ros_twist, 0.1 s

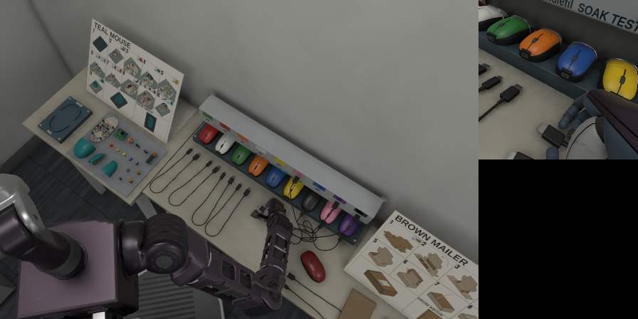R 268 -447 0, 18 38 -91, 77 -62 -10, 14, tips 14 20 91, 14 58 91, 5 36 63, -8 34 55, -18 33 50. Base. Camera -133 -266 1293, 43 -9 -90, -17 -99 2

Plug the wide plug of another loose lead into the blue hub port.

twist: {linear: {x: 0.000, y: 0.000, z: 0.000}, angular: {x: 0.00, y: 0.00, z: 0.00}}
gripper: {position: 0.011}
thumb: {thumb_x: 0.010, thumb_y: 0.042, thumb_z: 0.000}
index: {index_x: 0.014, index_y: -0.053, index_z: 0.007}
middle: {middle_x: 0.000, middle_y: 0.000, middle_z: 0.000}
ring: {ring_x: 0.000, ring_y: 0.000, ring_z: 0.000}
little: {little_x: 0.000, little_y: 0.000, little_z: 0.000}
cmd_vel: {linear: {x: 0.000, y: 0.000}, angular: {z: 0.00}}
